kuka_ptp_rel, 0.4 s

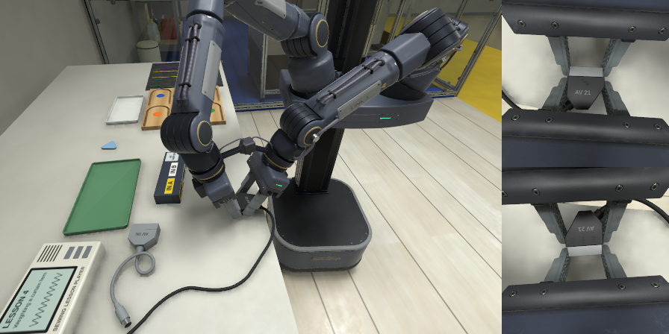R joints 42 50 15 74 -17 62 -130, 471 -415 818, -10 32 -94, 95 30 1, 46. L joints -40 93 22 44 -34 34 -14, 462 -384 817, 13 -50 -85, -97 -25 0, 51. Torso joints 532. Camera 890 -399 1284, -76 5 -64, 4 100 2

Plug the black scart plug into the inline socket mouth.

R: GRIP(62.1)
L: PTP_REL {A1 0.14, A2 -0.12, A3 0.01, A4 0.39, A5 -0.03, A6 -0.38, A7 -0.12}
L: GRIP(41.1)
